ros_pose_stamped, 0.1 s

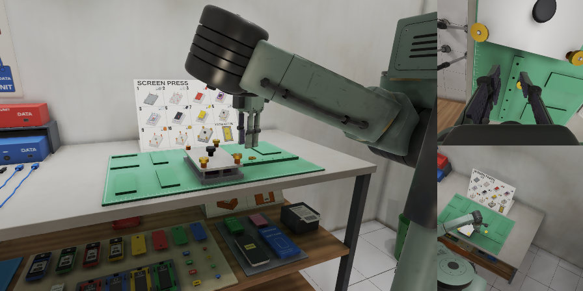R 595 139 96, -1 0 -100, 97 25 -1, 34. Base. Camera -40 462 284, 90 -33 -28, -34 -94 1
pose: {position: {x: 0.5950, y: 0.1393, z: 0.0960}, orientation: {x: -0.613, y: -0.790, z: 0.002, w: 0.004}}
gripper: {position: 0.0342}
base: {forward: 0.0000, left: 0.0000, turn_left: 0.000}

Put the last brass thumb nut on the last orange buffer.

pose: {position: {x: 0.6093, y: 0.1266, z: 0.0860}, orientation: {x: -0.407, y: -0.913, z: 0.000, w: 0.000}}
base: {forward: 0.0001, left: 0.0000, turn_left: 0.000}
